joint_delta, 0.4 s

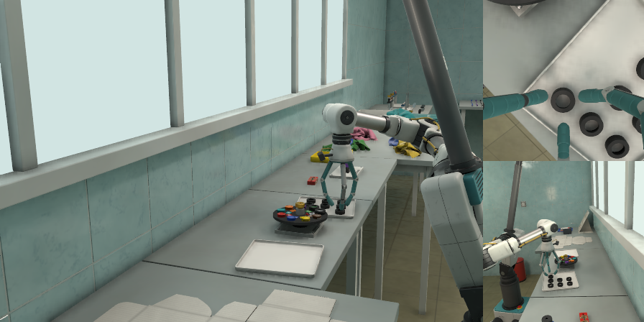R joints 125 68 -88 114 -78 103 -73, 494 -277 857, 0 0 -100, 49 -87 0, 42, tips 0 -28 200, 24 14 199, -24 14 200. Torso joints 129. Base. Camera -80 1295 1361, 51 -84 -21, -86 -51 -2

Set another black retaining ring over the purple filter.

R492502497504494493500501t500501500i500500500m500500500 B500500500
